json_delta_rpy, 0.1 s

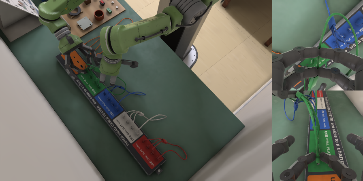R 599 -73 75, 22 86 -46, 97 -25 -1, 88, tips 18 -46 146, 18 58 147, -18 10 147, -18 -10 148. L 577 30 129, 5 -10 -99, 87 48 0, 0, tips 18 8 131, 18 -5 131, -18 -6 131, -18 7 131. Base. Camera 856 308 980, -32 -17 -93, -61 79 6

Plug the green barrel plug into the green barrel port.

{"right": {"position": {"x": 0.3, "y": -0.2, "z": -0.8}}}
